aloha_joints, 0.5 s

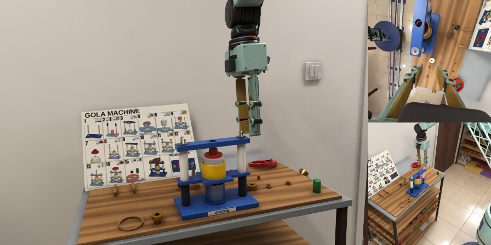R joints 18 42 89 -1 53 -98, 812 -254 1097, -9 1 -100, 98 -16 -9, 51. Torso joints 234. Base. Camera 144 268 1270, 90 -41 -18, -42 -90 -6
[0.308, 0.737, 1.561, -0.020, 0.928, -1.705, 0.29, 0.234, 0.000, 0.000, 0.000]

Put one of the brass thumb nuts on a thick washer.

[0.302, 0.850, 1.584, -0.058, 0.811, -1.876, 0.29, 0.234, 0.000, 0.000, 0.000]
